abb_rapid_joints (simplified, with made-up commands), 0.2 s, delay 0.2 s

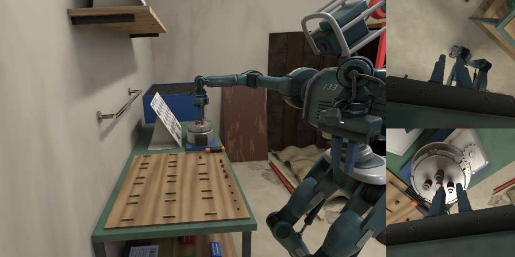R joints 97 73 -96 68 -88 92 -154, 453 -565 152, -1 1 -100, -52 -85 0, 22. L joints 96 86 -67 126 108 -113 61, 298 361 266, -1 0 -100, 30 -95 -1, 21. Torso joints 328. Base. Camera 703 823 536, -13 -94 -30, -99 16 -5
T_ROB_R: MoveAbsJ [96.7,73.3,-95.8,68.4,-88.1,91.8,-153.7], v10, fine, tool0;
T_ROB_R: g_MoveTo 21.7;
T_ROB_L: MoveAbsJ [95.7,86.3,-67.2,126.4,108.3,-112.8,61.3], v10, fine, tool0;
T_ROB_L: g_MoveTo 21.0;
Set_torso [327.7];
Set_base [0.0,0.0,0.0];

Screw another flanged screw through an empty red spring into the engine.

T_ROB_R: MoveAbsJ [95.7,73.4,-94.4,68.4,-88.4,92.0,-147.6], v30, fine, tool0;
T_ROB_R: g_MoveTo 12.3;
Set_base [0.1,-0.1,0.0];
